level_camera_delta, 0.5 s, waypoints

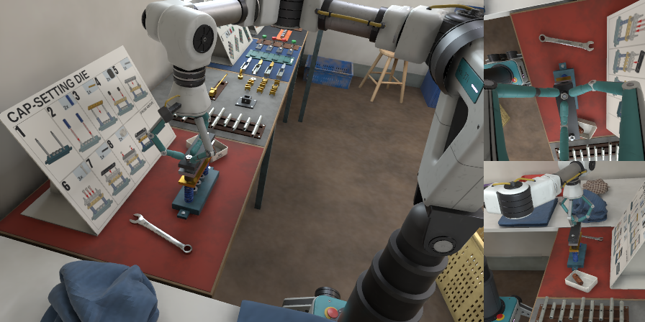R -74 472 596, 0 100 0, -60 0 80, 20, tips 0 -17 167, 14 8 167, -14 8 168. Base. Camera 597, 6 60 80, 100 -9 0

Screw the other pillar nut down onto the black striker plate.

R500500500500352500499t500500500i500499500m500500500 B500500500
